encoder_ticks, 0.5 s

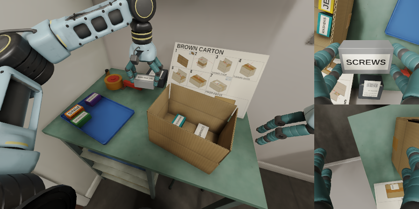R joints 94 62 -61 124 110 -115 -10, 354 -230 239, 0 0 -100, 23 97 0, 112, tips 18 -66 131, 19 66 131, -19 66 131, -19 -66 131. L joints 110 41 -89 87 104 -105 -36, 501 194 239, 0 1 -100, -10 99 1, 69, tips 19 42 131, 19 -44 131, -19 -43 131, -19 42 131. Torso joints 662. Base. Head 18 46. Camera 131 25 514, 66 22 -72, 31 -95 0
3114,2758,1349,3459,3304,739,1930,112,18,-66,131,19,66,131,-19,66,131,-19,-66,131,3299,2511,1033,3040,3233,857,1641,69,19,42,131,19,-44,131,-19,-43,131,-19,42,131,662,0,0,2048,2255,2566

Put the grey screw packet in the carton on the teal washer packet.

3115,2758,1349,3458,3305,739,1931,112,18,-66,131,19,66,131,-19,66,131,-19,-66,131,3260,2250,1051,2914,3226,903,1560,55,19,31,131,19,-26,130,-19,-25,130,-19,25,130,662,0,0,2048,2255,2566
